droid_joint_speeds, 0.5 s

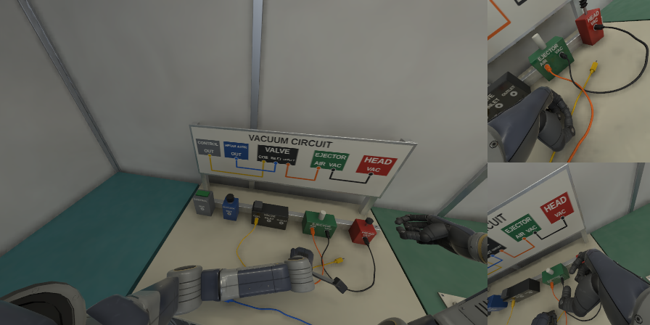R joints 31 38 19 104 41 -116 35, 473 -339 274, 25 78 -57, 83 -48 -29, 14, tips 17 26 106, 17 68 108, 7 44 74, -10 40 66, -21 40 59. L joints -9 35 -66 77 1 -69 68, 430 -152 -2, -3 -14 -99, -98 21 0, 0, tips 17 -40 106, 20 -50 107, 7 -44 68, -10 -41 60, -21 -40 55. Torso joints 622. Base. Camera 119 16 682, 80 17 -57, 21 -98 0

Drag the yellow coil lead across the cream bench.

[0.00, 0.00, 0.00, 0.00, 0.00, 0.00, 0.00, 0.86, 0.000, 0.000, 0.000, 0.000, 0.000, 0.000, 0.000, 0.000, 0.000, 0.000, 0.000, 0.000, 0.000, 0.000, 0.000, 0.37, 0.02, -0.09, 0.02, 0.26, 0.24, -0.48, 1.00, 0.001, -0.005, -0.005, 0.002, 0.005, -0.004, 0.000, 0.000, -0.005, -0.001, -0.002, -0.008, -0.001, -0.003, -0.004, 0.002, 0.000, 0.000, 0.000]
